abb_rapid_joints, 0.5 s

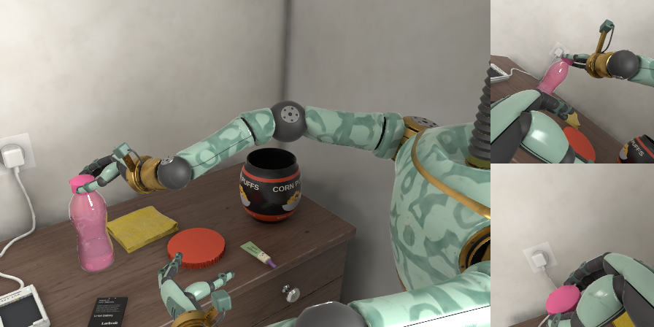R joints 104 6 43 47 51 54 -3, 668 -182 188, 90 14 -41, 17 -98 4, 35, tips 14 12 104, 19 60 105, 3 60 105. L joints 98 22 34 77 -111 54 117, 440 -20 126, -39 -92 -9, -92 39 0, 79, tips 13 7 104, 18 -84 106, 3 -85 105. Torso joints 451. Camera 363 538 599, 1 -89 -46, -100 -1 0
T_ROB_R: MoveAbsJ [103.5,5.6,43.1,47.2,50.6,54.2,-3.4], vmax, fine, tool0;
T_ROB_R: g_MoveTo 35.1;
T_ROB_R: Set_thumb [13.9,12.4,104.5];
T_ROB_R: Set_index [18.8,60.0,104.9];
T_ROB_R: Set_middle [3.4,60.1,105.0];
T_ROB_L: MoveAbsJ [97.7,21.8,34.5,76.6,-111.0,54.0,116.7], vmax, fine, tool0;
T_ROB_L: g_MoveTo 79.1;
T_ROB_L: Set_thumb [12.7,7.2,104.2];
T_ROB_L: Set_index [17.6,-84.0,105.9];
T_ROB_L: Set_middle [3.5,-85.1,105.5];
Set_torso [451.2];

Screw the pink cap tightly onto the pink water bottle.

T_ROB_R: MoveAbsJ [104.3,4.9,44.0,46.0,52.9,55.5,-5.6], vmax, fine, tool0;
T_ROB_R: g_MoveTo 20.2;
T_ROB_R: Set_thumb [12.9,42.3,95.5];
T_ROB_R: Set_index [16.8,41.0,98.9];
T_ROB_R: Set_middle [3.5,49.6,101.9];
T_ROB_L: MoveAbsJ [97.8,21.9,34.5,76.8,-111.0,54.0,116.6], vmax, fine, tool0;
T_ROB_L: g_MoveTo 79.2;
T_ROB_L: Set_thumb [12.8,6.6,105.0];
T_ROB_L: Set_index [17.6,-85.5,105.9];
T_ROB_L: Set_middle [3.5,-85.4,105.5];
